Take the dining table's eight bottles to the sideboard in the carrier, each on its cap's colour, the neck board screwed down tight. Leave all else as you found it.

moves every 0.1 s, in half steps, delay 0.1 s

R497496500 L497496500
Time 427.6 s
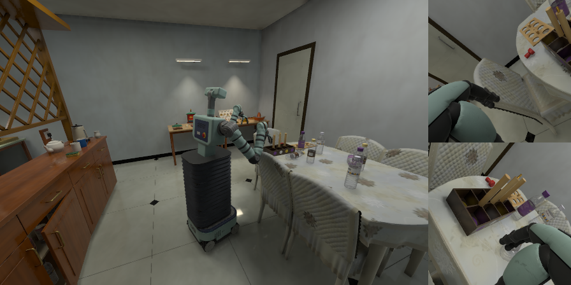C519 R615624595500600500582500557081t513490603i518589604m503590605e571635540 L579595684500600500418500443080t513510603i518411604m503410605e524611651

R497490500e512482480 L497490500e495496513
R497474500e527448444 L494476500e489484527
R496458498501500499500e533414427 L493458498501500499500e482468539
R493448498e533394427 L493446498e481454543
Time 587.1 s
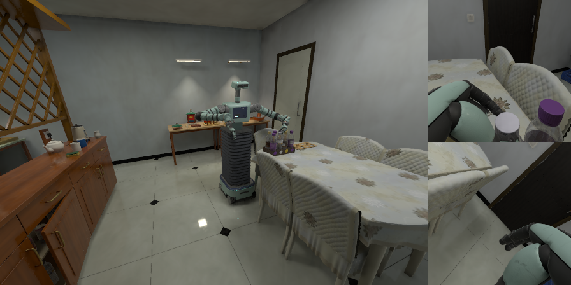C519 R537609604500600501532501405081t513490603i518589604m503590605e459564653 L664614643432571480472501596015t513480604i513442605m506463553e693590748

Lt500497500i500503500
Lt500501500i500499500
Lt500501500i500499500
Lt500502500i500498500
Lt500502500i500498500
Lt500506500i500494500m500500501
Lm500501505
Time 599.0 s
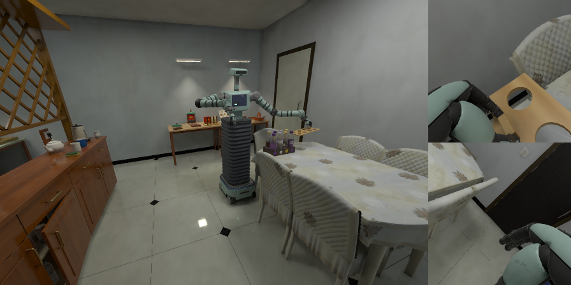C519 R537577604500600500532500405081t513490603i518589604m503590605e460532655 L770616700508595469405498468014t513481605i513446605m506462553e679574743

L455420482494500511500
L434442472496500507500
L420468466497500506500
L412486463e452540482
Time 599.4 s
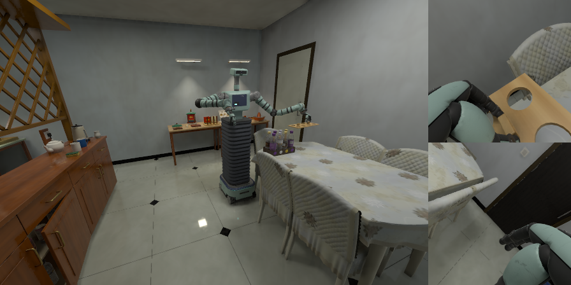C519 R537577604500600500532500405081t513490603i518589604m503590605e460532655 L761600696501594465406489469014t513481605i513446605m506462553e676577740

L410494461
L412496463
L413496461
L413498461
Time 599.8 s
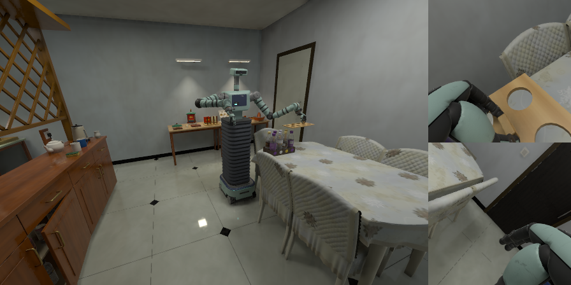C519 R537577604500600500532500405081t513490603i518589604m503590605e460532655 L740598687500594465406488469014t513481605i513446605m506462553e661587734

L412498460e443522475
L412496460e444518476
L410496461e454516486
L413496461e470514501
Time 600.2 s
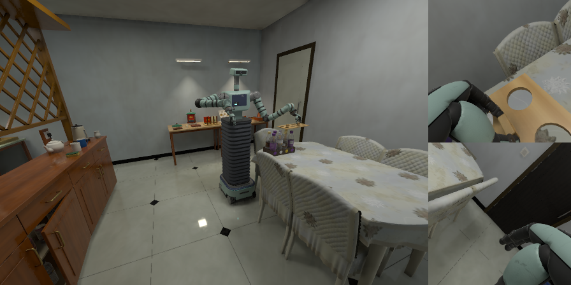C519 R537577604500600500532500405081t513490603i518589604m503590605e460532655 L721598678500594465406488469014t513481605i513446605m506462553e649592730

L413498461e481510507
L415498463e483508505
L419496464e484506498
L424498467e482504493
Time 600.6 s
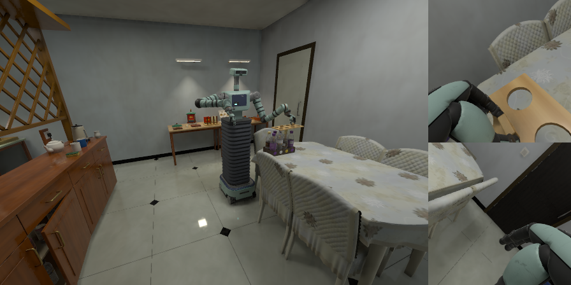C519 R537577604500600500532500405081t513490603i518589604m503590605e460532655 L704598670500594465406489469014t513481605i513446605m506462553e646594731

L434498472e473504487
L445500478
L459506483
L473510489
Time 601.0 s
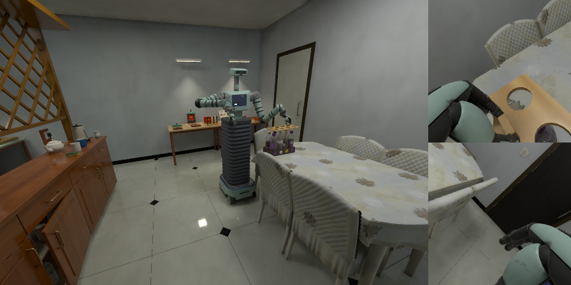C519 R537577604500600500532500405081t513490603i518589604m503590605e460532655 L690598664500594465406488469014t513481605i513446605m506462553e641595729

L487510495
L494510500
L499510501
L500508503
